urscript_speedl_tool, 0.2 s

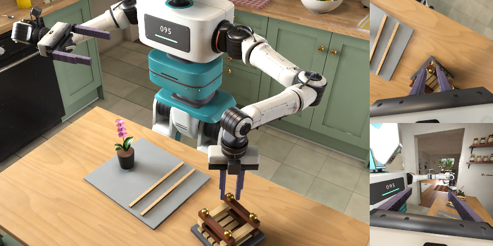R -274 570 1111, 96 7 -27, -28 13 -95, 128. L 121 855 767, 0 100 0, 100 0 -2, 32. Base. Camera 952, 0 61 79, 100 1 0

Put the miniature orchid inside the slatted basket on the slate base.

speedl(in_tool([0.000, 0.000, 0.000, 0.00, 0.00, 0.00]), a=5) # right
rq_move(0) # right
speedl(in_tool([0.010, -0.036, -0.096, 0.03, -0.08, 0.01]), a=5) # left
rq_move(112) # left
set_base([0.000, 0.000, 0.00])
